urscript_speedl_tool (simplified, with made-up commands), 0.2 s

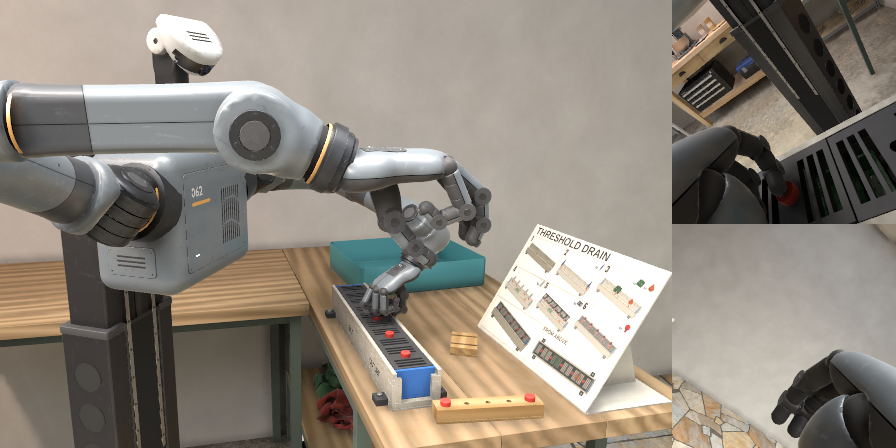R 112 139 550, 49 87 7, 86 -50 11, 31, tips 17 23 124, 26 71 124, 6 70 124, -13 40 66. L 116 486 1208, -1 100 -1, 89 1 45, 16, tips 17 -23 107, 26 -67 105, 6 -44 75, -13 -40 66. Base. Camera 565, 0 21 98, 100 0 0

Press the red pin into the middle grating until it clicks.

right: speedl(in_tool([0.000, 0.000, 0.000, 0.00, 0.00, 0.00]), a=5)
right: rq_move(172)
right: set_thumb([0.000, 0.000, 0.000])
right: set_index([0.000, 0.000, 0.000])
right: set_middle([0.000, 0.000, 0.000])
right: set_ring([0.000, 0.000, 0.000])
left: speedl(in_tool([0.000, 0.000, 0.000, 0.00, 0.00, 0.00]), a=5)
left: rq_move(206)
left: set_thumb([0.000, 0.000, 0.000])
left: set_index([0.000, -0.009, 0.011])
left: set_middle([0.000, 0.000, 0.000])
left: set_ring([0.000, 0.000, 0.000])
set_base([0.000, 0.000, 0.00])
